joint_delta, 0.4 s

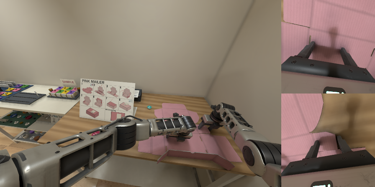R joints 57 12 -7 23 19 -73 -18, 606 -308 16, 13 9 -99, 14 -99 -7, 59. L joints 57 -16 -84 44 42 -73 73, 489 -109 17, 27 3 -96, 13 -99 0, 85. Torso joints 482. Base. Camera 122 22 573, 80 20 -57, 24 -97 0

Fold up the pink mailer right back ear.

R493494500513500493509501 L488493496471504524482501 T499 B500500500
